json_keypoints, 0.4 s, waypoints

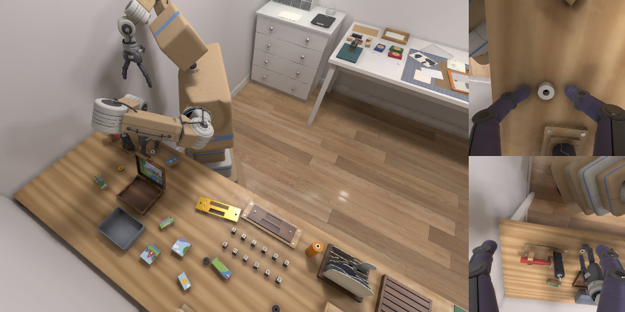R 309 -141 244, 11 17 -98, -85 53 0, 126, tips 0 -74 146, 0 74 147. L 282 121 16, 0 0 -100, 51 86 0, 45, tips 0 32 146, 0 -30 146. Base. Camera 7 856 945, -11 -57 -81, -99 15 3
{"right": {"points": [296.2, -161.4, 361.2, 370.7, -180.2, 243.6, 247.1, -102.2, 243.7], "thumb": [0.0, -74.4, 146.1], "index": [0.0, 73.6, 146.7]}, "left": {"points": [282.1, 121.2, 136.4, 298.9, 149.5, 16.5, 266.0, 93.4, 16.3], "thumb": [0.0, 31.7, 146.3], "index": [0.0, -29.9, 146.4]}, "base": [0.0, 0.0, 0.000]}

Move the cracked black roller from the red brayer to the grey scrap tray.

{"right": {"points": [295.8, -161.1, 361.6, 370.3, -180.0, 244.0, 246.8, -101.9, 243.9]}, "left": {"points": [281.3, 124.2, 197.3, 312.7, 150.8, 78.4, 275.3, 85.0, 77.9], "thumb": [0.0, 36.4, 146.1], "index": [0.0, -36.0, 146.7]}, "base": [0.2, 0.0, 0.000]}
